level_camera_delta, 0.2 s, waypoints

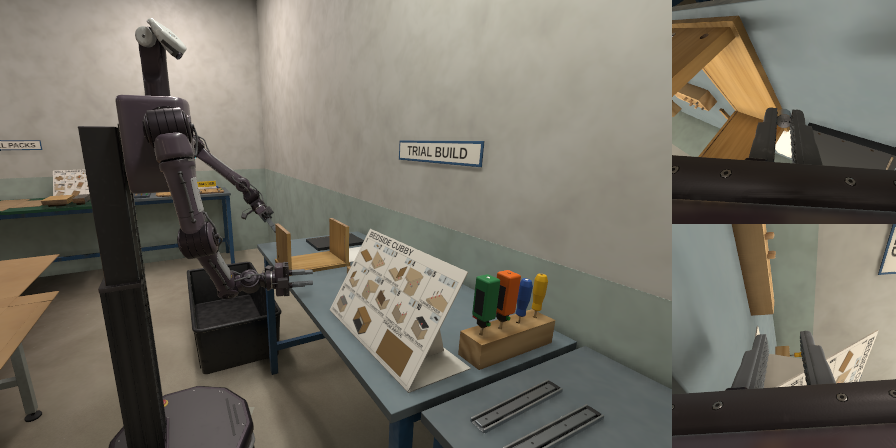R -97 486 1147, 99 0 17, 0 -100 2, 30. L -301 436 1632, 60 73 -34, -2 44 90, 12. Base. Camera 556, 0 24 97, 100 0 0

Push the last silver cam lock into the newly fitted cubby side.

R500500500 L491503489490487491488 B500500500
